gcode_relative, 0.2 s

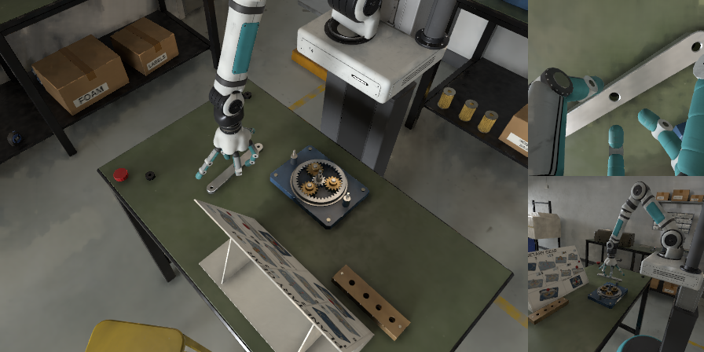R 486 -29 898, 0 0 -100, -11 99 0, 53, tips 0 -35 147, 113 -36 129, 20 28 147, -20 28 146, -113 -36 129. Base. Camera 901 598 1839, -38 -45 -81, -74 67 -3

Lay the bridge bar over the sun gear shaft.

G91 G1 X0.5 Y-0.1 Z-13.0 A0.0 B0.0 C0.0 S53.2
